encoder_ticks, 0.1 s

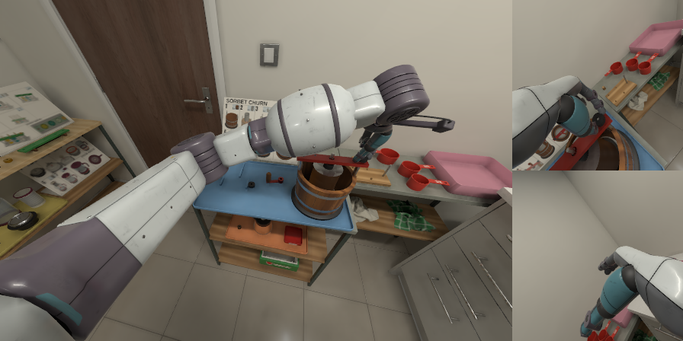R joints 15 37 70 137 56 -62 73, 458 -625 472, 94 29 -19, 34 -89 30, 119, tips 21 -14 152, 30 130 154, 6 130 155. L joints 101 4 -67 96 41 -94 58, 709 -254 247, 1 0 -100, -94 33 -1, 0, tips 5 -44 153, 38 -75 155, 9 -55 88. Torso joints 429. Base. Head 10 43. Camera 220 14 588, 72 13 -68, 17 -99 0
2222,2465,2842,3604,2691,1345,2877,119,21,-14,152,30,130,154,6,130,155,3203,2096,1284,3142,2509,976,2705,0,5,-44,153,38,-75,155,9,-55,88,429,0,0,2048,2160,2536

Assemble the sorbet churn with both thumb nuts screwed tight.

2223,2465,2842,3604,2690,1345,2877,119,21,-14,152,30,130,154,6,130,155,3202,2097,1284,3142,2509,976,2704,0,1,-43,153,42,-75,154,9,-55,87,429,0,0,2048,2159,2536
